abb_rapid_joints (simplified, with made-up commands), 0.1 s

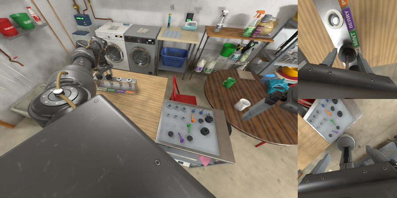R joints 158 15 -126 126 -40 45 -159, 367 -123 1359, 0 0 -100, 0 -100 0, 110. L joints 77 63 -106 23 -72 23 145, 387 786 1003, 0 0 -100, -100 -1 0, 61. Torso joints 904. Base. Head 42 53. Camera 105 50 1591, 45 40 -80, 66 -75 0
T_ROB_R: MoveAbsJ [157.5,15.0,-125.5,125.7,-39.6,45.2,-159.3], v10, fine, tool0;
T_ROB_R: g_MoveTo 110.0;
T_ROB_L: MoveAbsJ [76.7,63.4,-106.0,22.9,-72.4,22.8,144.6], v10, fine, tool0;
T_ROB_L: g_MoveTo 61.4;
Set_torso [903.7];
Set_base [0.0,0.0,0.0];
Set_head [41.6,52.9];

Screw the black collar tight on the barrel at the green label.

T_ROB_R: MoveAbsJ [157.6,15.0,-125.5,125.7,-39.6,45.2,-159.3], v10, fine, tool0;
T_ROB_L: MoveAbsJ [75.3,61.3,-103.5,17.4,-74.3,22.6,157.7], v300, fine, tool0;
T_ROB_L: g_MoveTo 46.4;
